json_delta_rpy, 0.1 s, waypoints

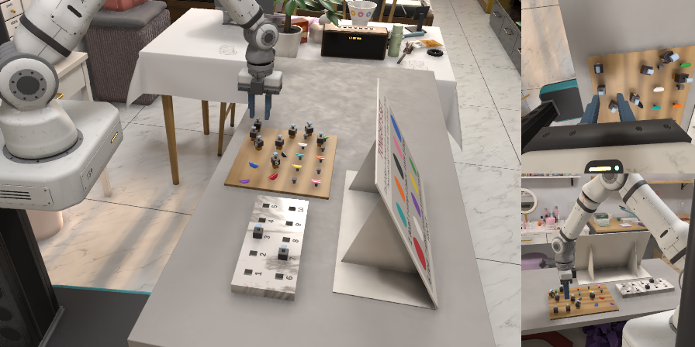R 511 306 92, 0 0 -100, 99 -13 0, 31. Base. Camera 606 -848 699, -6 82 -57, 100 9 1

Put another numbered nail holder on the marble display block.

{"arm": {"position": {"x": -2.6, "y": 34.6, "z": -1.9}, "rotation": {"roll": 0.4, "pitch": -0.2, "yaw": 2.3}}, "base": {"forward": -0.5, "left": 0.0, "turn_left": 0.0}}
